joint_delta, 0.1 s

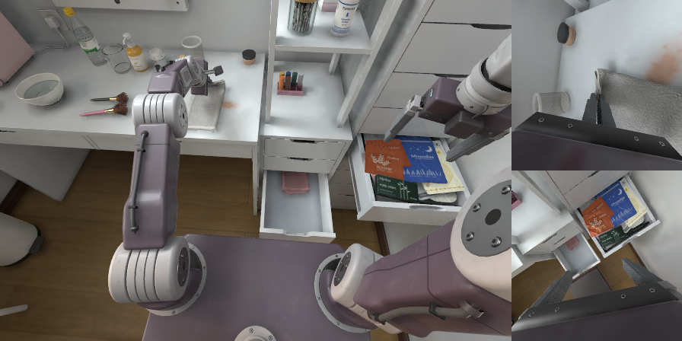R joints 26 -8 99 1 79 -6, 324 -310 1004, 17 -6 -98, -34 -94 0, 110. L joints 7 65 47 13 24 -107, 760 246 786, 71 -1 -71, -71 0 -71, 5. Torso joints 478. Camera 11 5 1375, 52 4 -85, 7 -100 0

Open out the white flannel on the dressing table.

L501501512516475483529
